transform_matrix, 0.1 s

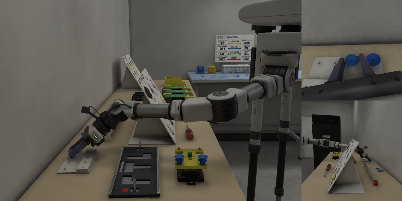R 942 -384 29, 69 -38 -62, -48 -88 0, 39. Base. Camera 1382 601 436, -62 -76 -21, -77 64 -2
matrix: 0.543 -0.482 0.688 0.942 -0.299 -0.876 -0.377 -0.384 0.785 -0.002 -0.620 0.029; gripper: 0.039
base: 0.000 0.000 0.000

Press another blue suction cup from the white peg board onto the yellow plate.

matrix: 0.543 -0.482 0.688 0.942 -0.299 -0.876 -0.377 -0.384 0.784 -0.001 -0.620 0.029; gripper: 0.000
